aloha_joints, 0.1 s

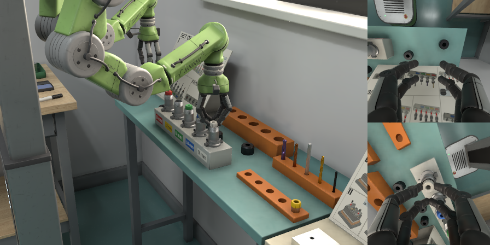R joints -15 -27 67 69 125 141 -18, 430 -105 134, 0 0 -100, -92 38 0, 17, tips 18 -17 146, 18 16 146, -18 6 146, -18 -5 146. L joints 32 -12 71 55 62 -149 -61, 441 423 187, 1 0 -100, 0 100 0, 42, tips 18 29 146, 18 -29 147, -18 -29 146, -18 29 146. Torso joints 845. Base. Camera -199 -1179 655, 41 83 -39, 89 -45 -1
[0.563, -0.206, 1.232, 0.956, 1.075, -2.603, -1.060, 0.33, 0.018, 0.029, 0.146, 0.018, -0.029, 0.147, -0.018, -0.029, 0.146, -0.018, 0.029, 0.146, -0.260, -0.467, 1.176, 1.206, 2.179, 2.467, -0.307, 0.14, 0.018, -0.017, 0.146, 0.018, 0.016, 0.146, -0.018, 0.006, 0.146, -0.018, -0.005, 0.146, 0.845, 0.000, 0.000, 0.000]

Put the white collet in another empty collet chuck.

[0.563, -0.205, 1.231, 0.955, 1.075, -2.603, -1.059, 0.33, 0.019, 0.030, 0.147, 0.018, -0.029, 0.147, -0.018, -0.028, 0.146, -0.018, 0.029, 0.146, -0.259, -0.467, 1.174, 1.206, 2.181, 2.465, -0.307, 0.02, 0.018, -0.010, 0.144, 0.018, 0.006, 0.143, -0.018, -0.005, 0.141, -0.018, 0.006, 0.141, 0.845, 0.000, 0.000, 0.000]
